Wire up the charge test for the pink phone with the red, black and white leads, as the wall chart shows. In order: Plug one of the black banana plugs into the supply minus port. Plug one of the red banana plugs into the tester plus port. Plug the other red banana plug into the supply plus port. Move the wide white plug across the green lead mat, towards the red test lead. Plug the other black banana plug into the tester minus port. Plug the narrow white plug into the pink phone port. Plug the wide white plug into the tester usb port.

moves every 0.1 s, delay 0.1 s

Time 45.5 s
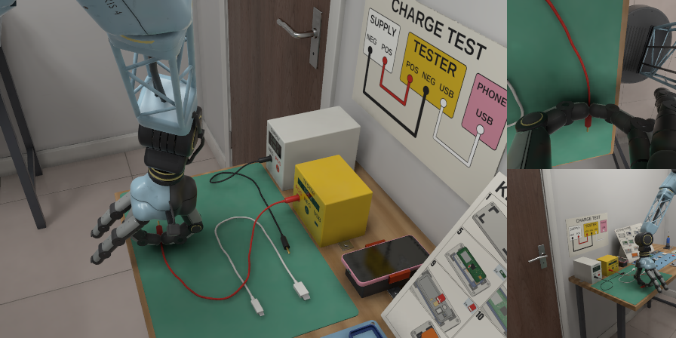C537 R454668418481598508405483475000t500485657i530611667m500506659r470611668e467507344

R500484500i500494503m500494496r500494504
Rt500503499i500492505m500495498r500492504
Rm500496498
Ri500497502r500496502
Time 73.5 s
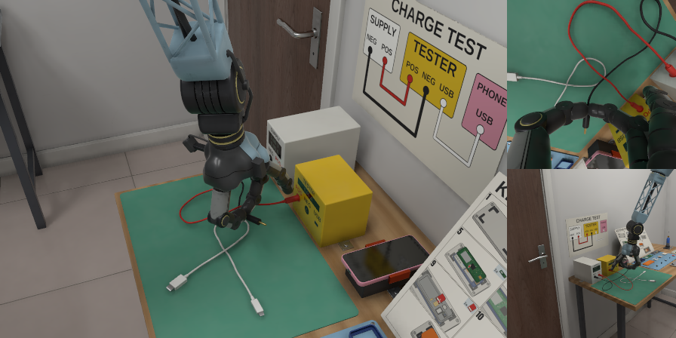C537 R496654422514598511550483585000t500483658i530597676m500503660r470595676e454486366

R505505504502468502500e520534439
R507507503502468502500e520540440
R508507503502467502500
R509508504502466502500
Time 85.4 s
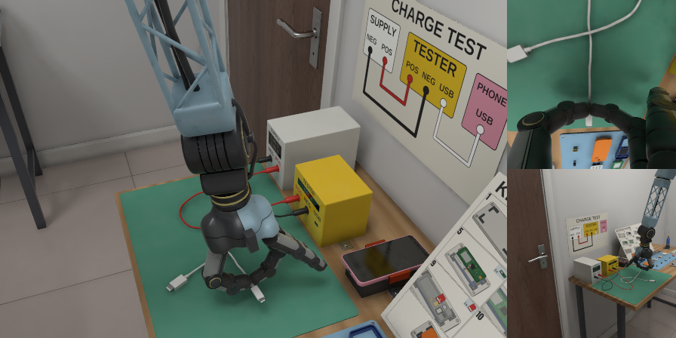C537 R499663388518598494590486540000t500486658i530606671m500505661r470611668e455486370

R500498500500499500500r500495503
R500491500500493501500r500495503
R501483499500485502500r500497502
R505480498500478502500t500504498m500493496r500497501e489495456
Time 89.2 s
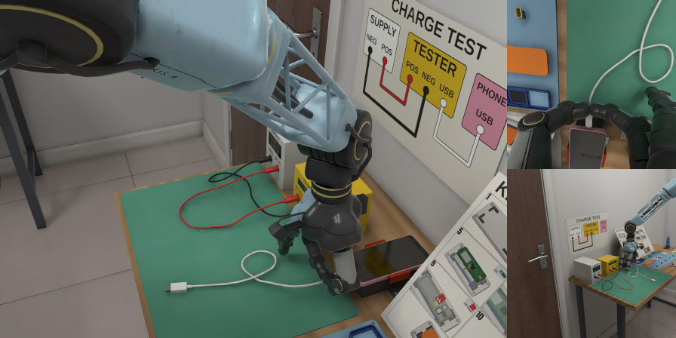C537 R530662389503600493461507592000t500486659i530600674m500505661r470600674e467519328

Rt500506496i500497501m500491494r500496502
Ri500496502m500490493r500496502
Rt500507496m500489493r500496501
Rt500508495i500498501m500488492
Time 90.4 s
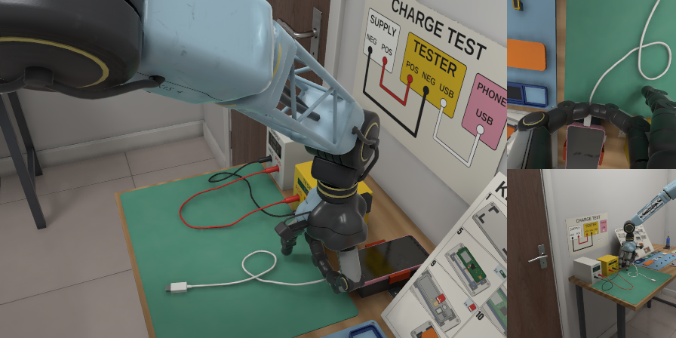C537 R531662391502600495458505591000t500486659i530594676m500505661r470595676e468521327

hold
Rt500508495m500488492r500501500
hold
R507499506i500499501r500499501
R503499503
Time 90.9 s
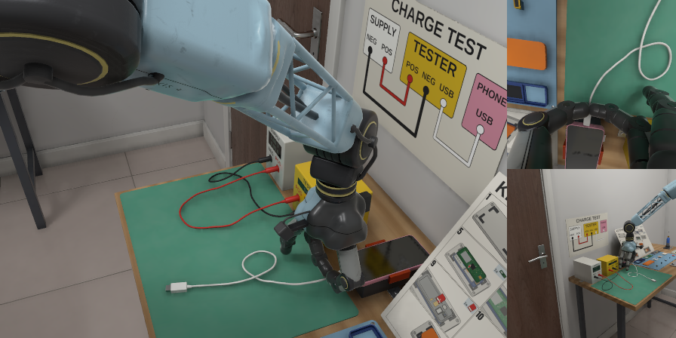C537 R531662391502600495458506591000t500485659i530596675m500505661r470596675e468521327

R498499500
R497500499
R498500500
R499500500500499501500
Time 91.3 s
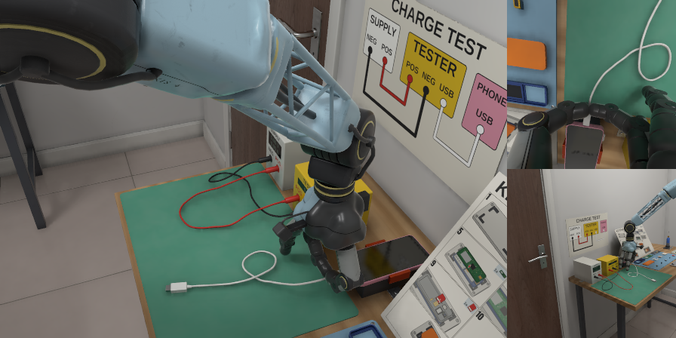C537 R531662391503600495457506590000t500485659i530595676m500504661r470595676e468520327

Rt500506497i500502499m500492495r500502499
Rt500505497i500507496m500494496r500507496
Ri500511495r500510494
Rt500504498i500511495m500495497r500510494
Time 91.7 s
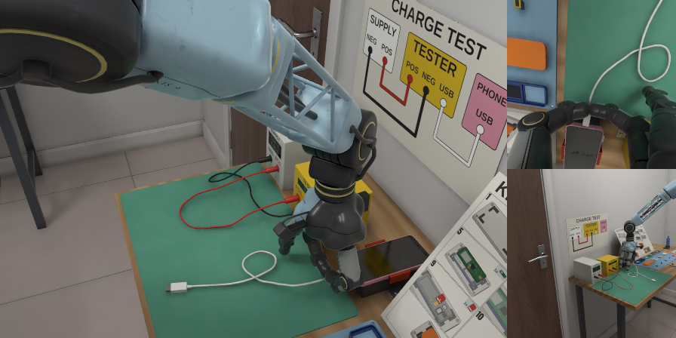C537 R530662391502600496457505590000t500485659i530597675m500504661r470597675e468520327

Rt500500498i500513492m500502498r500513492
Rt500496499i500514490m500510499r500514491
Rt500495499i500516487m500513499r500513491
Rt500495500r500511492
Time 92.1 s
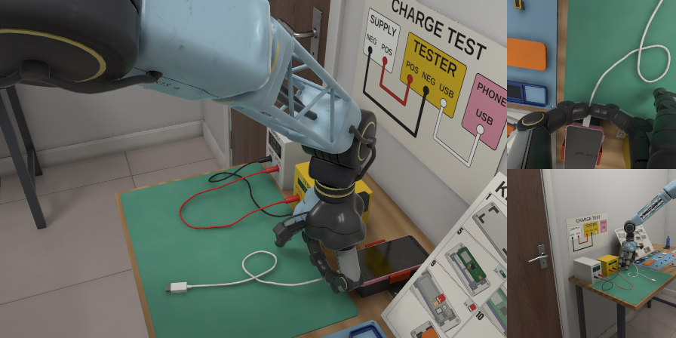C537 R530662391502600496457505590002t500484658i530615665m500510660r470614665e468520327

Ri500507494r500508494
Rt500499500r500505496
hold
hold
hold
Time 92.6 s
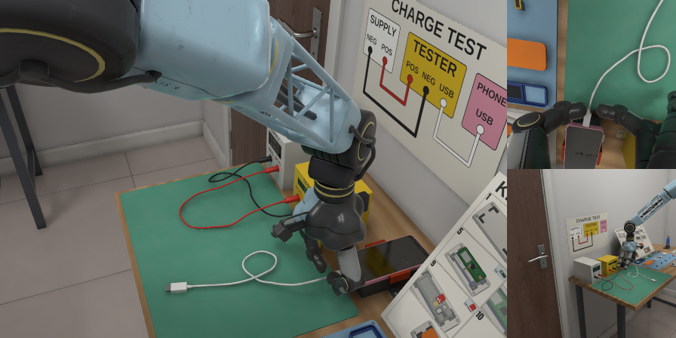C537 R530662391503600495457505590014t500480658i530625656m500518660r470624657e468520327

R497490498499500499500t500497500m500503500
R495480493498500499500t500494500m500506500
R493471484495502497500m500505500e485472501
R490472477492507497500e483468503
R477481478495520497500e482468504
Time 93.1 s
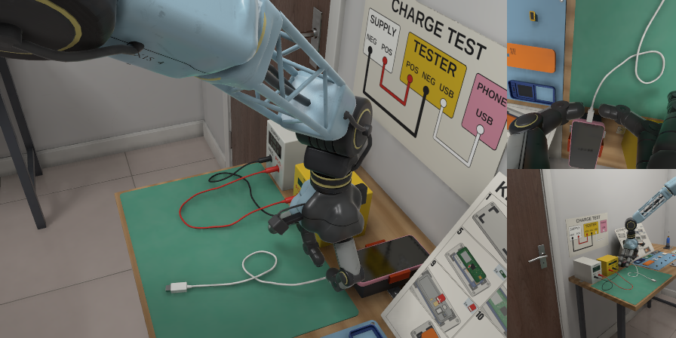C537 R528654386505599491458511590024t500476658i530625656m500523660r470624657e462510327

R463492484500534499500e482472502
R461500493503542499500e486478504
R468501501504545499500e490481510
R473502507504545499500e492476525
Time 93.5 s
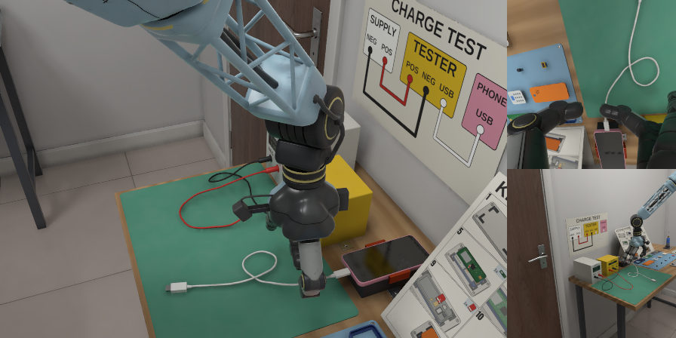C537 R515651381503599489504511599025t500475658i530625656m500523660r470624657e456500329

R475502507504545498500
R476501507503545497500
R476502507503546497500
R477501507502545497500
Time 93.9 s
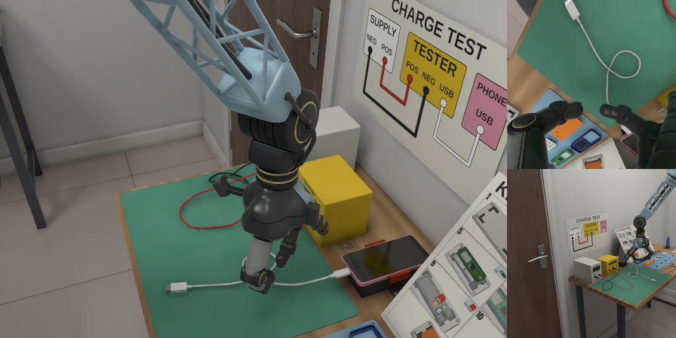C537 R505652384500600492563506578025t500475658i530625656m500523660r470624657e453490341

R477502507501544496500e492482528
R477501507501543496500
R476502506500543496500
R477501506500543496500
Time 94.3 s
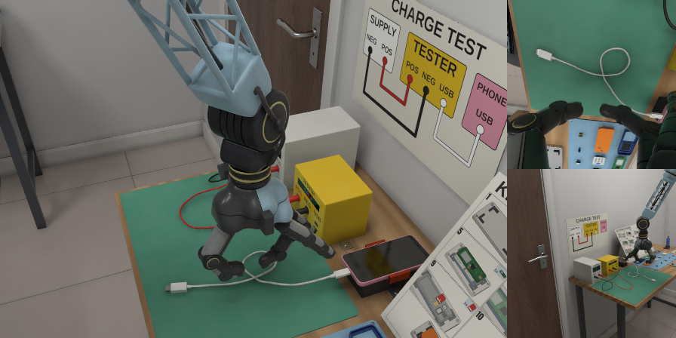C537 R496652387501600494596500527025t500475658i530625656m500523660r470624657e449483354

R477502507499543496500
R476501507498544497500
R475502507497545497500e493491542
R475501508497547497500e492493541
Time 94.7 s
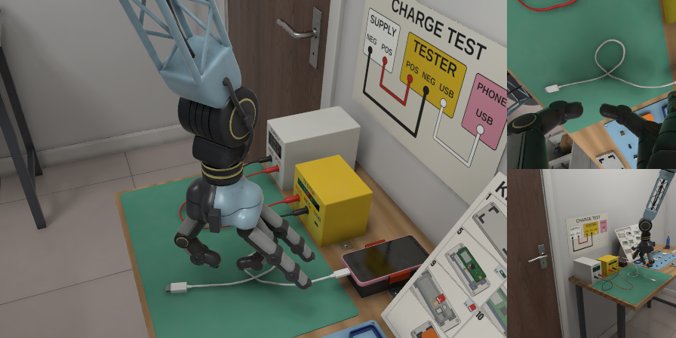C537 R487653389502600491594495466025t500475658i530625656m500523660r470624657e446478371

R474502507496548498500e493495539
R474504507496547499500
R476510507496547500500
R481517506496544500500
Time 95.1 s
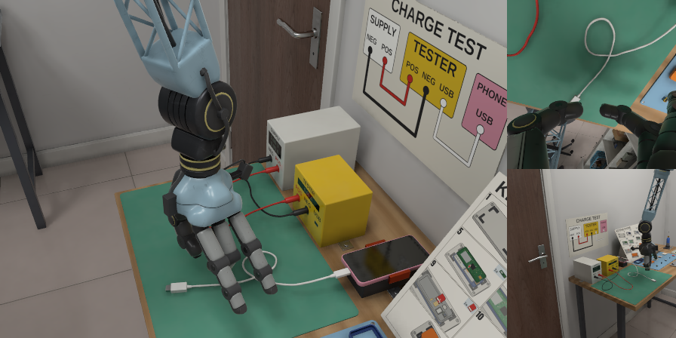C537 R478654391497599487560491420025t500475658i530625656m500523660r470624657e444476382

R489523503496534500500
R495524501497522500500
R499516500499511500500
hold
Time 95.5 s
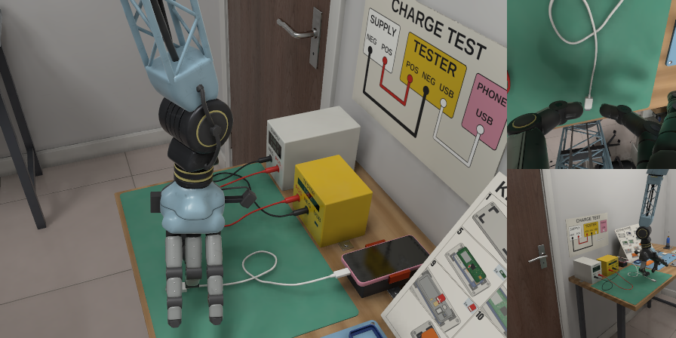C537 R472663393490598485512486402025t500475658i530625656m500523660r470624657e450483394

R500500500500500500500
hold
hold
R500504498
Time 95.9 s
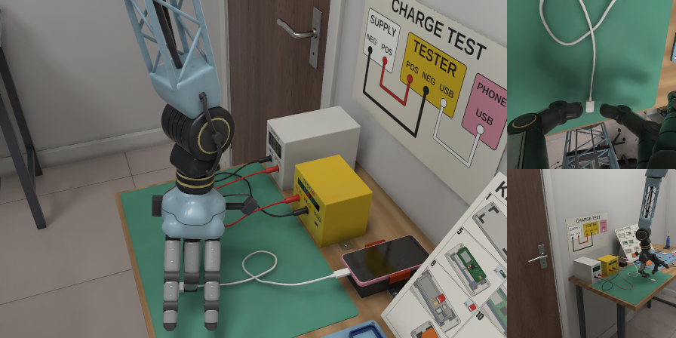C537 R472664393490598485511486402025t500475658i530625656m500523660r470624657e450484394

R501512497500501500500
R501517497
R501517498e513514501
R501513499e511511500
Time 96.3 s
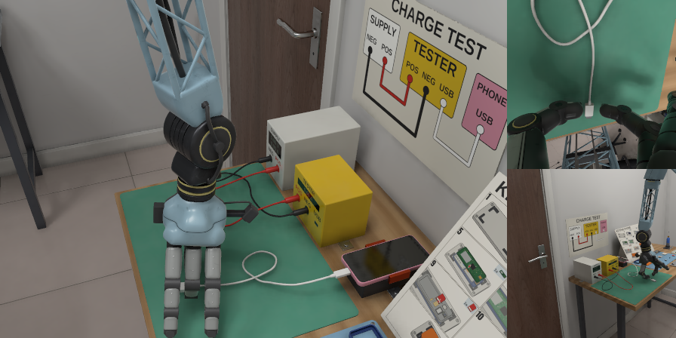C537 R472668392489598485510486402025t500475658i530625656m500523660r470624657e453487395

R501511499e508509502
R500507500e504506504
Re502504503
R500503499t500498502
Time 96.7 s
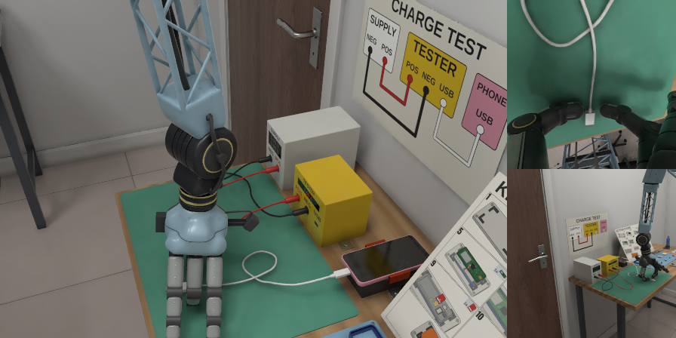C537 R472671392490598485510486401024t500476656i530625656m500523660r470624657e456490395

Rt500498503
hold
Rt500501503m500498500
Rt500503502m500495500
Rt500503502
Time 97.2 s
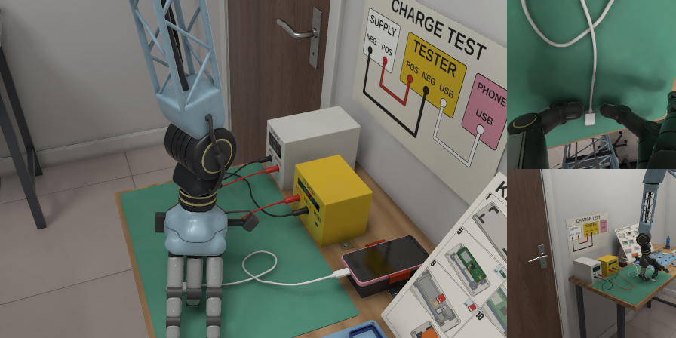C537 R472671392490598486510487401024t500476656i530625656m500523660r470624657e456490395

Rt500503502m500495500
Rm500495500
Rt500503501m500495500
Rt500503501m500495500
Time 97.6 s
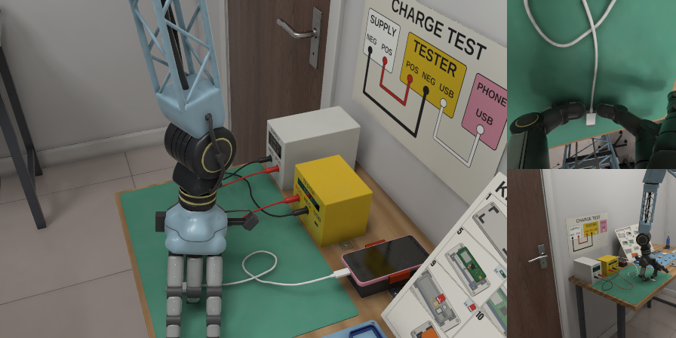C537 R472671393490598486510487401015t500478657i530625656m500516660r470624657e456490395

R500504497t500503501m500495500
Rt500503501m500495500
Rt500503501m500495500
Rt500504501m500495500
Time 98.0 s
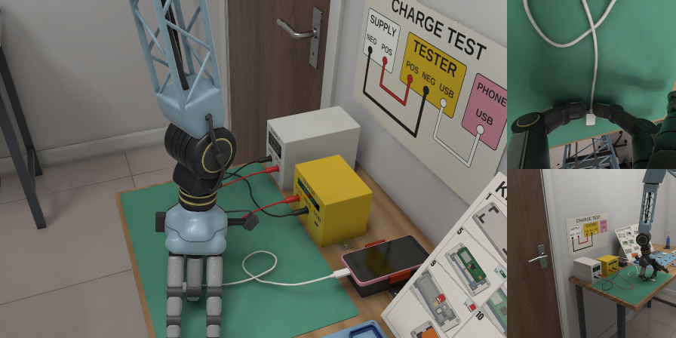C537 R473671392490598486510487401007t500480657i530625656m500510660r470624657e456490395

Rt500504501m500497500
Rt500504501m500501500
Rt500504501m500501500
R499502498t500504501
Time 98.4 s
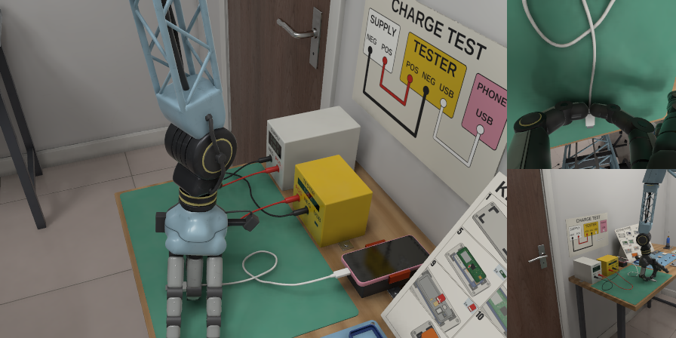C537 R473672392490598486510487401001t500484657i530625656m500508660r470624657e456490395

R499499498t500504501
R500495498t500504501
R500489499t500504501
R500485500t500499500m500498499
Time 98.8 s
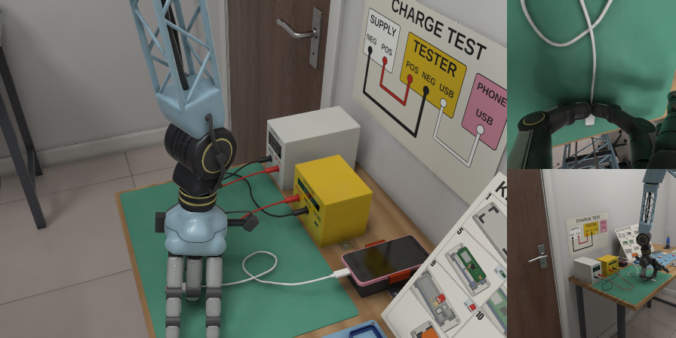C537 R472671392490598485510486401000t500487658i530625656m500509661r470624657e456490395

R500482500t500502499i500497503m500494497r500497502
R500482500t500503498i500493506m500492496r500493506
R500488500t500503498i500493506m500494497r500493506
Ri500492506r500492506
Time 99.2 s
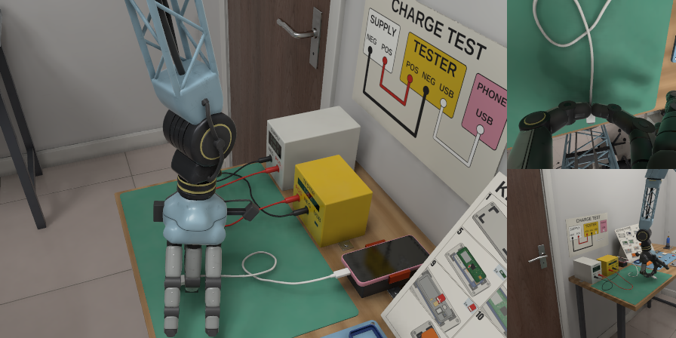C537 R473664392490598485510486402000t500487658i530621660m500509661r470620661e450483392

Ri500492506m500494496r500492506
Ri500492506m500493496r500492506
Ri500492505r500492505
R500505500i500492505r500492505
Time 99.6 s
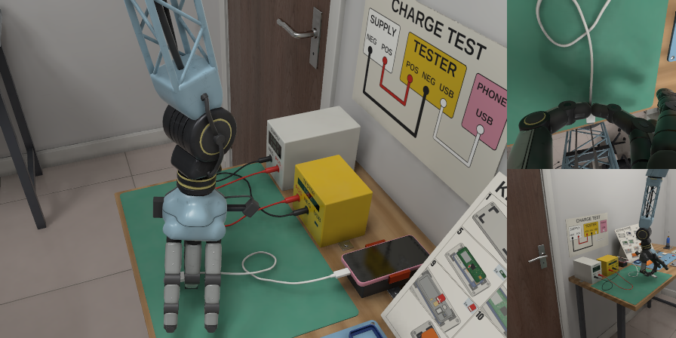C537 R472663392490598485510486402000t500487658i530612667m500508661r470611668e450483392

R500513500t500504498i500492505r500492505
R500518500i500492505r500492505
R500520500i500492504m500492496
R500515500i500494503
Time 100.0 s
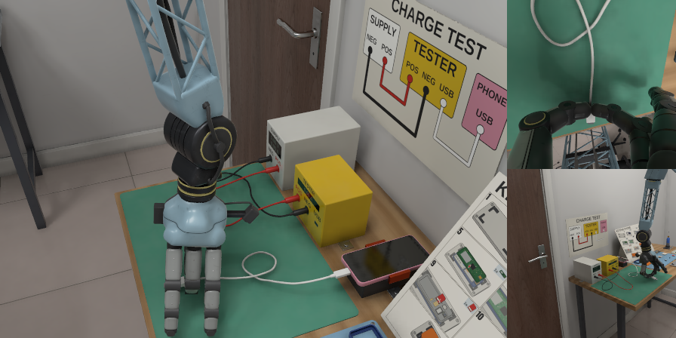C537 R472667392489598485510486402000t500487658i530603672m500508661r470602673e453487394

Rt500504497i500496502m500492495r500499500
Rt500505497i500496502m500492495
Rm500491495r500499500
Rt500506497r500497501
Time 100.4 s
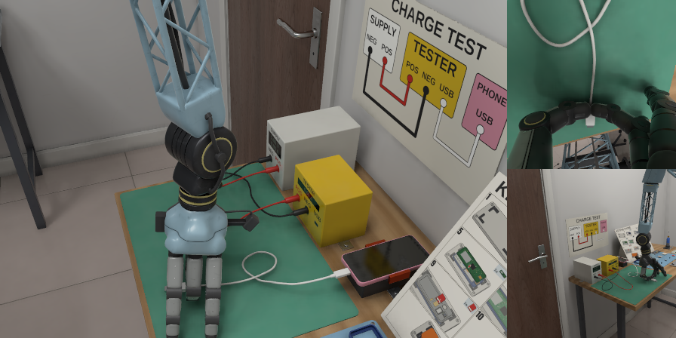C537 R472671392490598485510486402000t500487658i530598675m500507661r470599675e455490396

Rt500505497i500498501r500498501
Rt500500498i500505497m500498496r500507496
Rt500492501i500519488m500509499r500518489
Rt500487500i500516490m500515499r500523485
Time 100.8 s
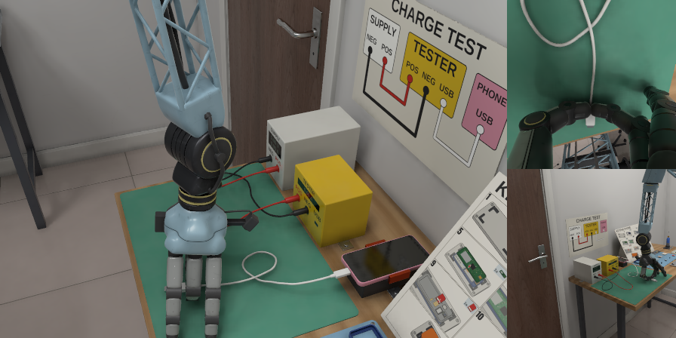C537 R472671392490598485510486402000t500487657i530600674m500508660r470600674e455490396

Rt500488501i500516489m500515501r500519487
Rt500490501i500512491r500512491
Rt500493501r500506495
Rt500494501i500506495
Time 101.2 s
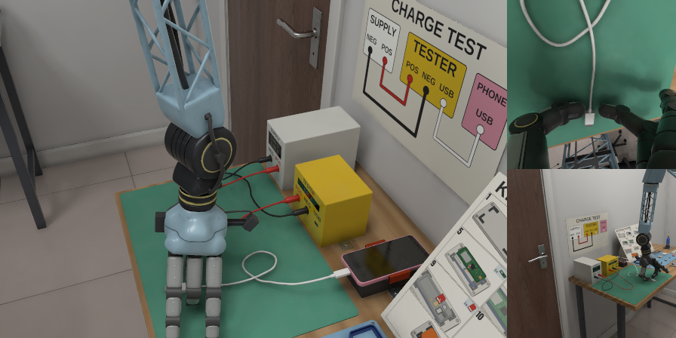C537 R472671392490598485510486402022t500477657i530619662m500522660r470622659e455490396

hold
hold
hold
hold
R500493501t500498502
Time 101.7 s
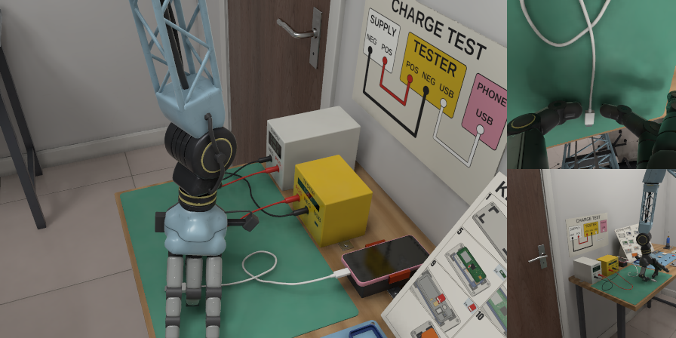C537 R472671392490598485510486401027t500473657i530625657m500523660r470625657e455490395

R500484502501500500500
R499474505506500501500t500500501
R499471509510500502500t500502499e484477459
R499473510512500502500t500503499e484480458
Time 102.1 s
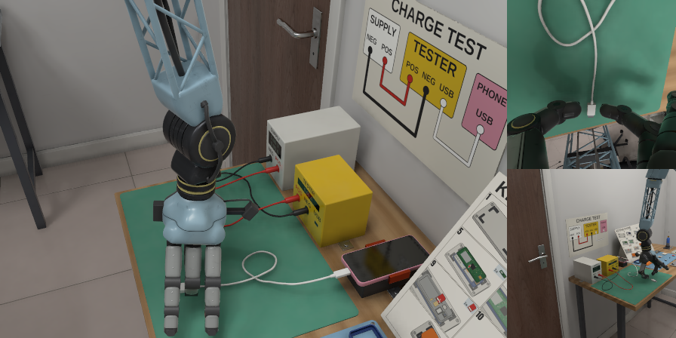C537 R472662394489599492510493401028t500472659i530625657m500523660r470625657e450483386

R498478511511500502500e487485462
R498487506508500501500e494492471
R500494501e498497485
Re501501494
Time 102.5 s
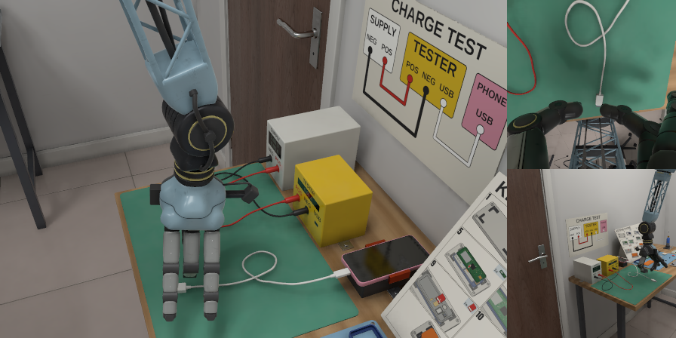C537 R472656397488599502511503401026t500474658i530625657m500523660r470625657e447478378

hold
R500500500
R501506497497500500500e504504507
R501516492492500499500e511511523
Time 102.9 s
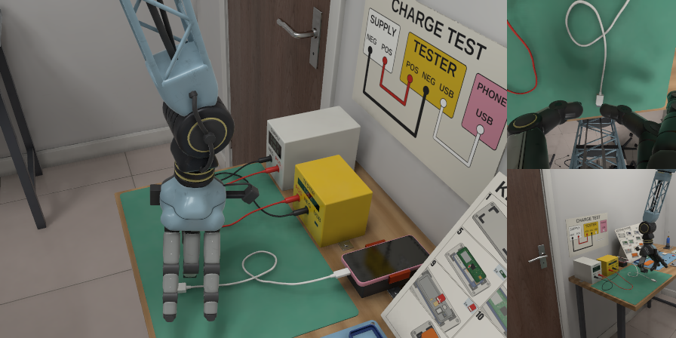C537 R472657396488599501510502401026t500474658i530625657m500523660r470625657e447479377

R501525489488500499500e515518537
R500528488488500499500e515521547
R500525491490500499500e512520544
R500518495
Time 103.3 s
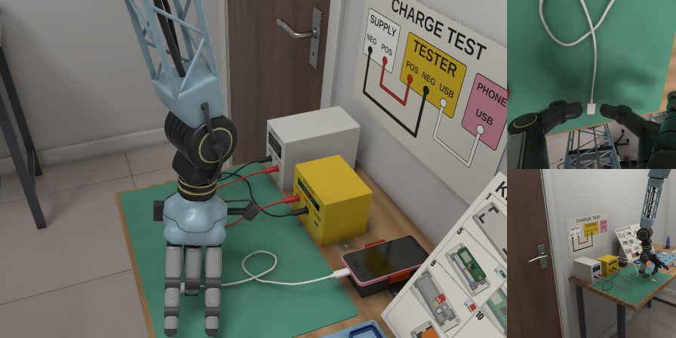C537 R472666392488599488510490401026t500474658i530625657m500523660r470625657e452484387

R500513498
R500511499
R500509500
hold
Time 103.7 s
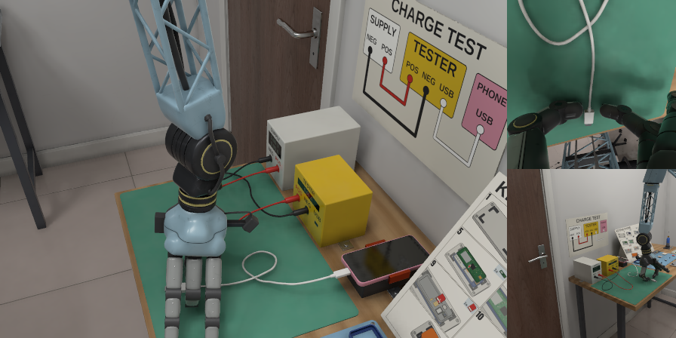C537 R472671392489598485510487401025t500476656i530625657m500523660r470625657e456490395

hold
Rt500498503
hold
Rm500498500
Rt500502502m500495500
Rt500503502
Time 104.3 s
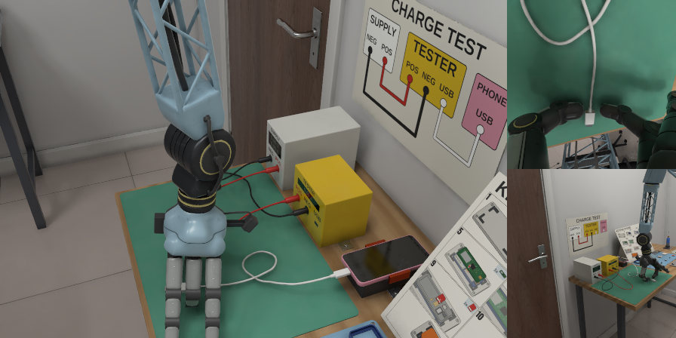C537 R472671392489598486511487401024t500476656i530625657m500523660r470625657e456490395

Rm500495500
Rt500503501m500495500
Rm500495500
Rt500503501m500495500
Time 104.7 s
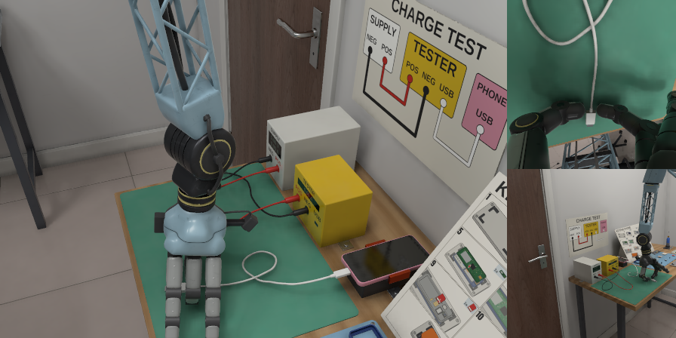C537 R472671392489598486511487401015t500478657i530625657m500516660r470625657e456490395

Rt500503501m500495500
Rt500503501m500495500
Rt500504501m500495500
Rm500495500
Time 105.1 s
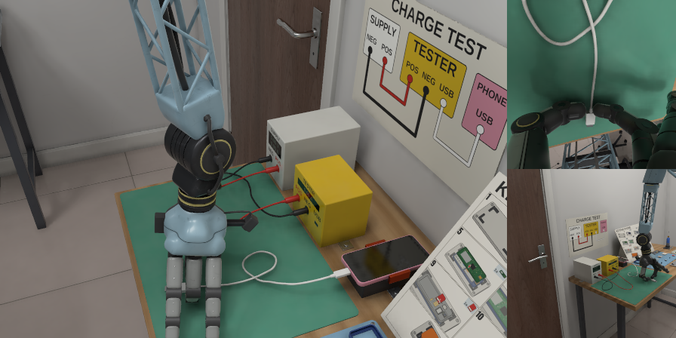C537 R472671392489598486511487401007t500480657i530625657m500511660r470625657e456490395

Rt500504501
Rt500504501m500499500
Rt500504501m500501500
Rt500504501
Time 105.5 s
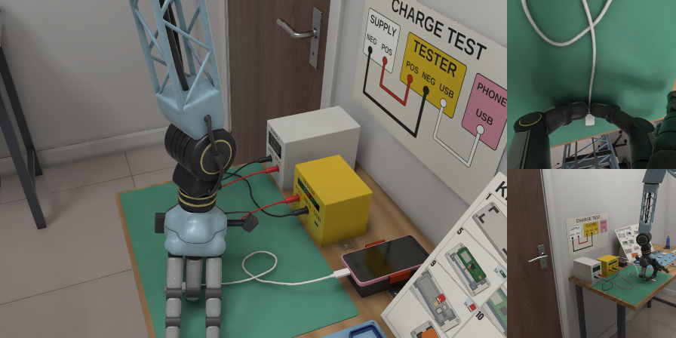C537 R472672392489598486511487401001t500483657i530625657m500507660r470625657e456490395

R500499498t500504501
R500495498t500504501
R500490499t500504501
R499485500t500500499m500498499
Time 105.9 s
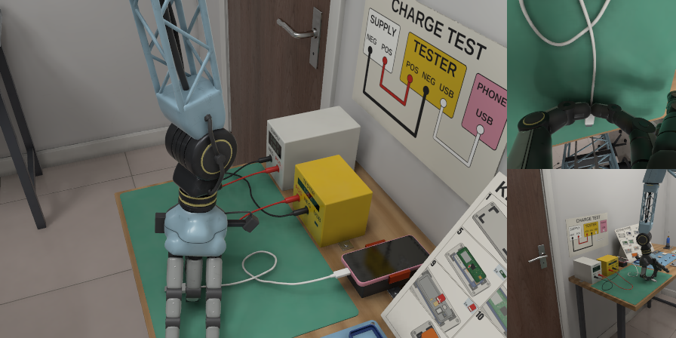C537 R472670391489598485510486401000t500487658i530625657m500509661r470625657e455489395

R499482500t500502498i500496503m500494497r500497502
R500482500i500493506m500493497r500493506
R500488500i500492506r500493506
Ri500492506m500494497r500492506
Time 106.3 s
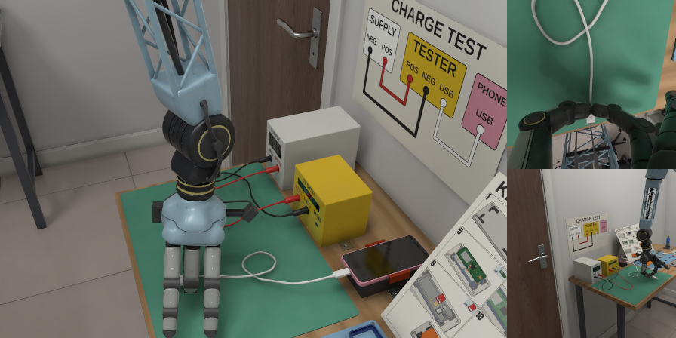C537 R472664391489598485510486401000t500487658i530621659m500509661r470622659e451484393

Ri500492506r500492506
Rt500503498i500492505m500494496r500492506
Ri500492505m500493496r500492505
R500496500500494500500t500504498i500492505r500492505
